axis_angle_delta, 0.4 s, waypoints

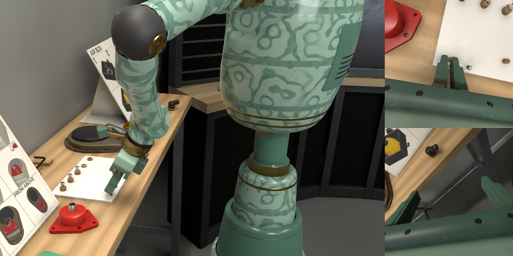R 324 -306 954, 73 29 -62, 4 -92 -39, 110. L 234 434 892, 42 21 -88, 43 -90 0, 7. Base. Camera -426 1113 1422, 50 -79 -37, -84 -55 4

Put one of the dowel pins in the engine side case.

right position: 0.0 0.0 0.0
left position: 0.0 0.0 0.8; rotation: -0.93 -0.20 0.32 0.1; gripper: 0.0
base: 0.0 0.0 0.0
